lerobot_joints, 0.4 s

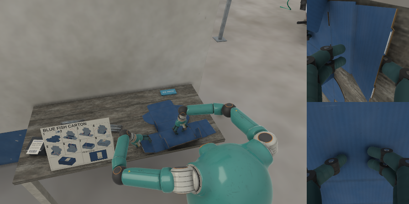R joints 86 29 -82 71 82 -76 -28, 522 -41 18, 1 -1 -100, 1 100 -1, 33, tips 0 -27 144, 12 23 145, -12 24 145. L joints 48 61 -42 81 107 -66 -74, 499 243 38, 4 -63 -77, -3 77 -63, 40, tips 0 29 145, 12 -28 146, -12 -27 146. Torso joints 470. Base. Camera -284 518 1236, 67 -28 -69, -37 -93 2
{"right_j1.pos": 86.4, "right_j2.pos": 28.5, "right_j3.pos": -81.6, "right_j4.pos": 70.9, "right_j5.pos": 82.1, "right_j6.pos": -75.6, "right_j7.pos": -28.2, "right_grip.pos": 27, "right_thumb_x.pos": 0.0, "right_thumb_y.pos": -27.0, "right_thumb_z.pos": 144.5, "right_index_x.pos": 11.5, "right_index_y.pos": 23.3, "right_index_z.pos": 145.0, "right_middle_x.pos": -11.5, "right_middle_y.pos": 23.6, "right_middle_z.pos": 145.3, "left_j1.pos": 47.8, "left_j2.pos": 61.0, "left_j3.pos": -42.1, "left_j4.pos": 81.0, "left_j5.pos": 107.5, "left_j6.pos": -66.4, "left_j7.pos": -74.1, "left_grip.pos": 31, "left_thumb_x.pos": 0.0, "left_thumb_y.pos": 28.9, "left_thumb_z.pos": 145.4, "left_index_x.pos": 11.5, "left_index_y.pos": -28.2, "left_index_z.pos": 146.5, "left_middle_x.pos": -11.5, "left_middle_y.pos": -27.4, "left_middle_z.pos": 146.5, "t1.pos": 469.9, "forward.pos": 0.0, "left.pos": 0.0, "turn_left.pos": 0.0}

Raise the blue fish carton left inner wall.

{"right_j1.pos": 85.7, "right_j2.pos": 28.1, "right_j3.pos": -81.9, "right_j4.pos": 70.3, "right_j5.pos": 81.9, "right_j6.pos": -74.9, "right_j7.pos": -28.5, "right_grip.pos": 30, "right_thumb_x.pos": 0.0, "right_thumb_y.pos": -27.6, "right_thumb_z.pos": 145.2, "right_index_x.pos": 11.5, "right_index_y.pos": 27.2, "right_index_z.pos": 146.4, "right_middle_x.pos": -11.5, "right_middle_y.pos": 27.4, "right_middle_z.pos": 146.7, "left_j1.pos": 50.0, "left_j2.pos": 58.7, "left_j3.pos": -43.8, "left_j4.pos": 85.1, "left_j5.pos": 104.9, "left_j6.pos": -65.1, "left_j7.pos": -69.0, "left_grip.pos": 31, "left_thumb_x.pos": 0.0, "left_thumb_y.pos": 28.9, "left_thumb_z.pos": 145.4, "left_index_x.pos": 11.5, "left_index_y.pos": -28.1, "left_index_z.pos": 146.4, "left_middle_x.pos": -11.5, "left_middle_y.pos": -27.6, "left_middle_z.pos": 146.5, "t1.pos": 469.7, "forward.pos": 0.0, "left.pos": 0.0, "turn_left.pos": 0.0}
